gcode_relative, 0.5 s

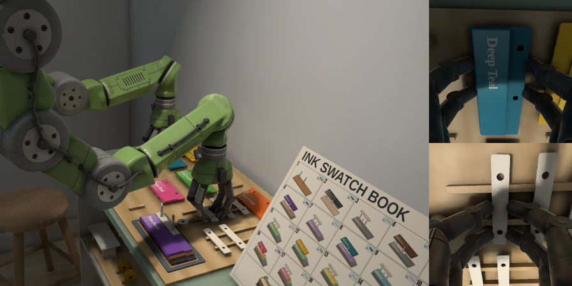R 501 -83 764, 0 0 -100, 100 0 0, 12, tips 18 -14 146, 18 14 146, -18 13 146, -18 -15 147. L 541 284 764, 0 0 -100, 100 0 0, 53, tips 18 34 146, 18 -35 146, -18 -35 146, -18 34 146. Base. Camera -11 -978 1368, 46 80 -38, 88 -48 5

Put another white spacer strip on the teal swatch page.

T1 G91 G1 X-3.2 Y-9.7 Z19.6 A0.0 B0.0 C0.0 S0.0
T1 M100 (thumb) 0.0 11.9 -8.3
T1 M100 (index) 0.0 -15.1 -13.3
T1 M100 (middle) 0.0 -15.1 -12.4
T1 M100 (ring) 0.0 13.6 -11.8
T2 G91 G1 X-5.0 Y-11.2 Z18.4 A0.0 B0.0 C0.0 S37.8
T2 M100 (thumb) 0.0 -3.6 -1.4
T2 M100 (index) 0.0 4.9 -1.7
T2 M100 (middle) 0.0 5.8 -1.3
T2 M100 (ring) 0.0 -6.2 -1.2
